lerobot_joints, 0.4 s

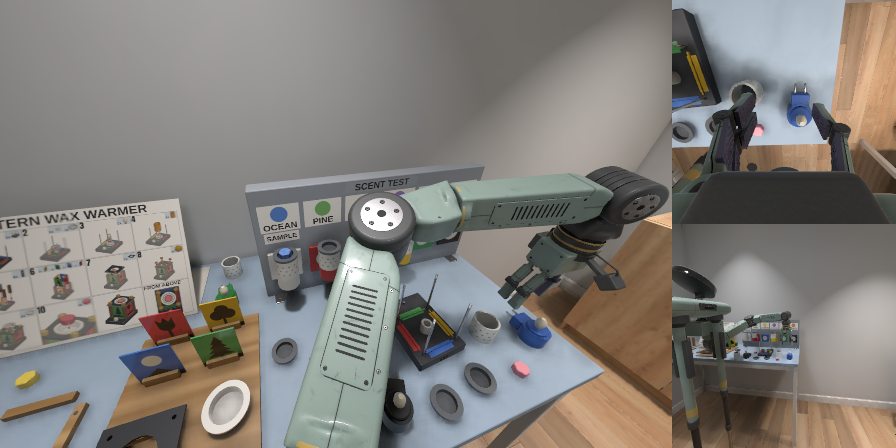R joints 28 115 88 80 73 98 74, 443 -530 121, 13 0 -99, -5 -100 0, 72. Torso joints 545. Base. Camera 242 -28 499, 82 -27 -51, -31 -95 0
{"j1.pos": 27.6, "j2.pos": 114.6, "j3.pos": 88.0, "j4.pos": 80.2, "j5.pos": 73.2, "j6.pos": 98.2, "j7.pos": 74.0, "grip.pos": 60, "t1.pos": 544.5, "forward.pos": 0.0, "left.pos": 0.0, "turn_left.pos": 0.0}

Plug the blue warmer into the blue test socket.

{"j1.pos": 34.5, "j2.pos": 113.0, "j3.pos": 90.6, "j4.pos": 77.7, "j5.pos": 74.8, "j6.pos": 96.9, "j7.pos": 70.8, "grip.pos": 60, "t1.pos": 544.6, "forward.pos": 0.1, "left.pos": 0.0, "turn_left.pos": 0.0}
